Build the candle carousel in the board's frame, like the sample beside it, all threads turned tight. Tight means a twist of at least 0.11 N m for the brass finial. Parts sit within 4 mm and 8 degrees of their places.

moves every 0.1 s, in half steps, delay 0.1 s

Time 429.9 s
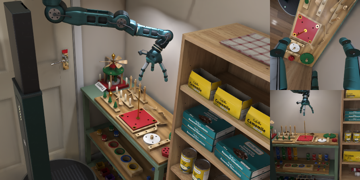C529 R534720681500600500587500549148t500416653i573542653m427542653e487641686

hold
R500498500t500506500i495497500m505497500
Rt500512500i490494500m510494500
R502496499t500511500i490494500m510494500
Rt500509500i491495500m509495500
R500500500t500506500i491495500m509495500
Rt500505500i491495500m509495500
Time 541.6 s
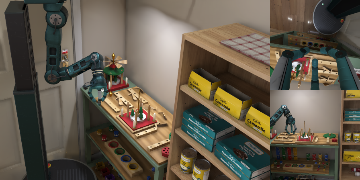C529 R457752659500600500481500598036t500474653i523513652m477513653e393720674

B500500418
B500500415
B500500413
B500500412
B500500412
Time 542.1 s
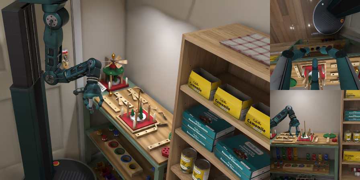C529 R450752638500600500511500599036t500474653i523513652m477513653e393720672

B500500412
B500500413
B500500414
B500500416
B500500418
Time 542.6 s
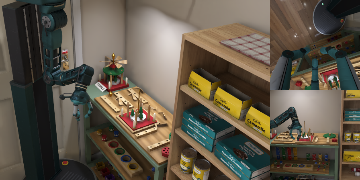C529 R436752619500600500541500591036t500474653i523513652m477513653e393720669

B500500421
B500500425
B500500429
B500500435
B500500439
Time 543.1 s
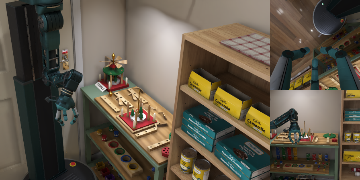C529 R419752607500600500565500576036t500474653i523513652m477513653e392720667

B500500444
B500500450
B500500457
B500500464
B500500471
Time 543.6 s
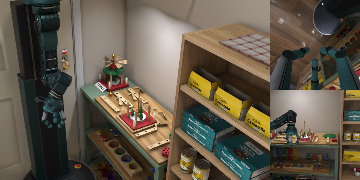C529 R406752601500600500579500562036t500474653i523513652m477513653e390720666

R502500499 B500500477
B500500484
R503500501 B500500491
B502500498
B510500501
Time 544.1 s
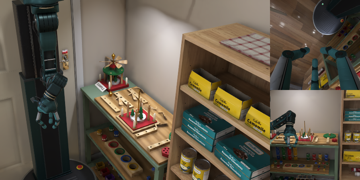C529 R401753600500600500583500556036t500474653i523513652m477513653e390720665

B521500501
B532500500
B542500500
B551500500
B558500500
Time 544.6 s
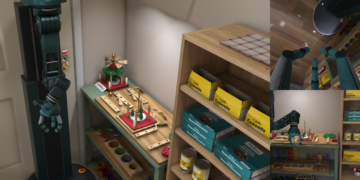C529 R407752590500600500583500556036t500474653i523513652m477513653e396720655

B563500500
B568500501
B570500501
B569500500
B567500500
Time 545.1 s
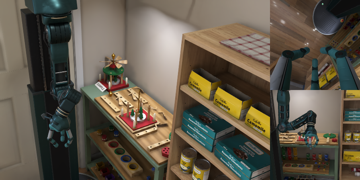C529 R425752561500600500583500556036t500474653i523513652m477513653e414720626

B564500500
B559500500
B551500500
B542500500
B532500500
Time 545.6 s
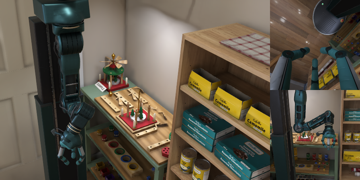C529 R442753533500600500583500556036t500474653i523513652m477513653e430720598

B522500500
B511500500
B503500503
B500500509
B500500517
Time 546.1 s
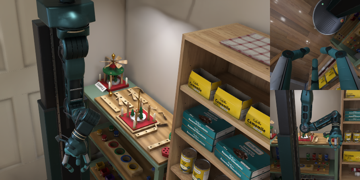C529 R447753524500600500583500556036t500474653i523513652m477513653e436720590

B500500526
B500500534
R502500499500498500500 B500500541
R500500500 B500500548
B500500554
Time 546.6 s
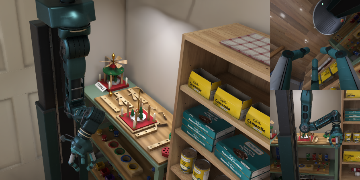C529 R454753527500600500577500564036t500474653i523513652m477513653e436720590

B500500561
B500500566
R502500499 B500500572
B500500576
R501500502 B500500579
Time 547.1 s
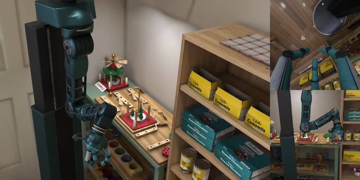C529 R469753534500600500560500580036t500474653i523513652m477513653e437720592

B500500582
B500500585
B500500587
B500500587
B500500586
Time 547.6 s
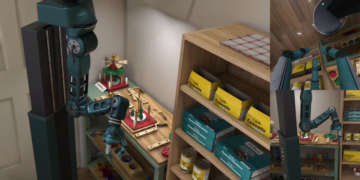C529 R486753548500600500533500594036t500474653i523513652m477513653e438720594

B500500585
B500500584
B500500582
B500500578
B500500574
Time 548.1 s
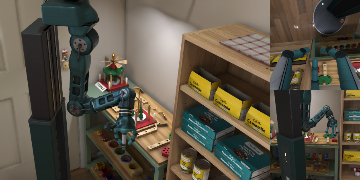C529 R498753568500600500503500600036t500474653i523513652m477513653e438720597

B500500568
B500500563
B500500558
B500500552
B500500544
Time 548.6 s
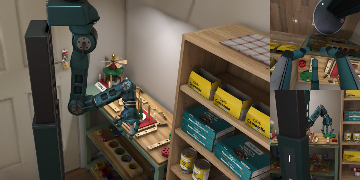C529 R503753585500600500479500598036t500474653i523513652m477513653e438720599

B500500536
B500500529
B500500521
R501500497 B500500513
hold
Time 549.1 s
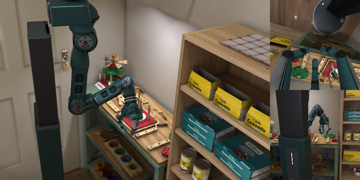C529 R504753594500600500467500594036t500474653i523513652m477513653e438720600

hold
hold
B500500500
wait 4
R528502514500488500500
R559508529501474502500
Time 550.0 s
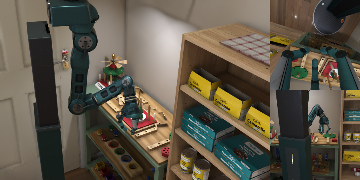C529 R504753595500600500465500594036t500474653i523513652m478513653e438720600

R591522542501464502500
R608534548502458504500
R618540554503454505500
R621540555503454505500
R621538555503454505500
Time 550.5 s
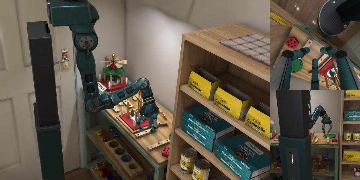C529 R529760607496600501435496576036t500474653i523513652m477513653e456721604

R620534553503452505500
R622534552503446501500
R622534552503440496500
R620536553502434492500
R612538551503430489500
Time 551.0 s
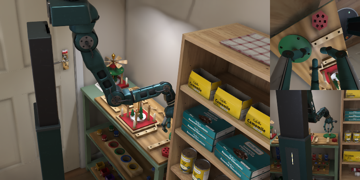C529 R560769621492600499407493536036t500474653i523513652m477513653e482714611

R588538541504442486500
R562534526503458489500
R532522512502478492500
hold
R499502498
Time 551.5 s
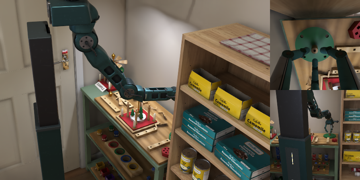C529 R578777630499600500400499499036t500474653i523513652m477513653e498705614

hold
R500504500
R500520500500498500500
R498536501t500504500i498499500m503498500
R498536501t500506500i496498500m505497500
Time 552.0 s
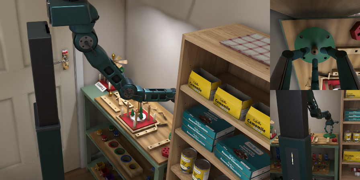C529 R577780629500600500400500498036t500474653i523513652m478513653e498705614

R501526502t500506500
Rt500506500i496498500m505497500
R500504500t500506500i496498500m505497500
Rt500501500i496498500m505497500
Ri496497500m501500499
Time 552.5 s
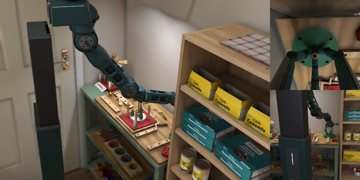C529 R578784630500600500400500498021t500482653i517510652m484510653e500703615

Ri496497500
Rt500505498i497498498m506496497
R500494500t500511496i491495495m513492494
R494472506t500515494i487492492m518490491
R483444514
R459422529501498502500t500513494
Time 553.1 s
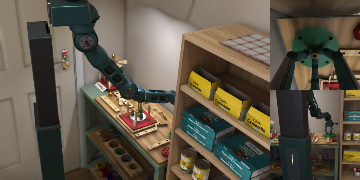C529 R577781630500600500400500498018t500483653i515509652m485508652e498705614

R440410544i486492491m516490491
R428406552501498502500t500515492i484490490m518489489
R426408556501498502500t500517491i482489489m520488488
R428410555502498504500m521487488
R430408556504498503500t500517491
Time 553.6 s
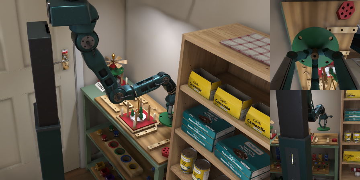C529 R560758642500600501400500496017t500483653i514508652m486508652e484713616

R433404552504500500500
R435404551
R430406552503500501500
R425412554502500499500
R412428557
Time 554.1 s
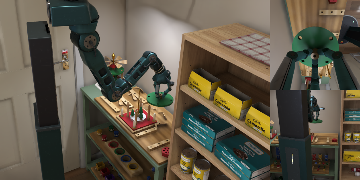C529 R542734655501600504400501496017t500483653i514508652m486508653e479714621

R404446559498500501500
R404470554496500502500
R416490546495500503500
R438504533495500503500
R463508520
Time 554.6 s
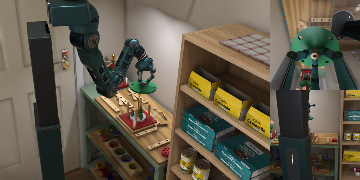C529 R518725668501600501400501496017t500483653i514508652m486508653e472713629

R482510510
R492510502
hold
hold
hold
